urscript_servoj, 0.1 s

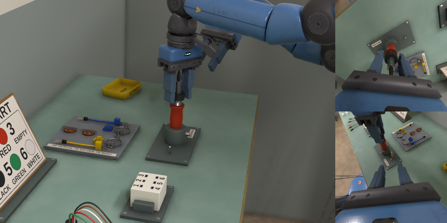R joints 57 -5 116 53 -108 102, 384 -369 165, 59 49 -64, 65 -76 1, 36. L joints -48 47 47 0 -94 -18, 491 -235 134, 0 0 -100, 91 42 0, 42. Torso joints 728. Base. Camera 816 876 593, -24 -88 -40, -97 24 5
servoj([0.9899, -0.0873, 2.0314, 0.9323, -1.8927, 1.7845]) # right
rq_move(157) # right
servoj([-0.8314, 0.8220, 0.8196, -0.0012, -1.6422, -0.3066]) # left
rq_move(142) # left
set_torso([0.728])
set_base([0.000, 0.000, 0.0000])

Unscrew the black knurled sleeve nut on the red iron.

servoj([-0.8315, 0.8221, 0.8201, -0.0015, -1.6424, -0.7606]) # left
set_base([0.000, 0.000, -0.0001])
